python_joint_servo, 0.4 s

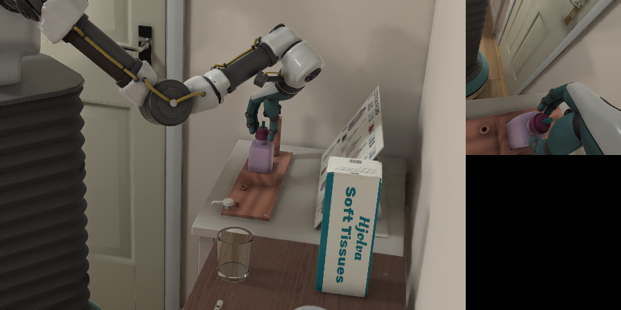R joints 41 24 77 61 -112 -78, 518 -301 133, -1 0 -100, 3 100 0, 42, tips 15 18 124, 24 75 125, 7 76 126, -10 40 66, -21 39 60. Torso joints 292. Base. Camera -581 -1589 823, 56 72 -41, 80 -60 4
arm.servo_j([0.708, 0.416, 1.346, 1.066, -1.951, -1.356])
arm.gripper.move(0.042)
arm.move_thumb(0.015, 0.018, 0.124)
arm.move_index(0.024, 0.075, 0.125)
arm.move_middle(0.007, 0.076, 0.126)
arm.move_ring(-0.010, 0.040, 0.066)
arm.move_little(-0.021, 0.039, 0.060)
torso.move(0.292)
base.move(0.000, 0.000, 0.000)

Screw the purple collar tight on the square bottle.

arm.servo_j([0.561, 0.479, 1.558, 1.073, -1.731, -0.990])
arm.gripper.move(0.027)
arm.move_thumb(0.015, 0.026, 0.124)
arm.move_index(0.024, 0.067, 0.125)
arm.move_middle(0.007, 0.065, 0.126)
arm.move_little(-0.021, 0.039, 0.059)
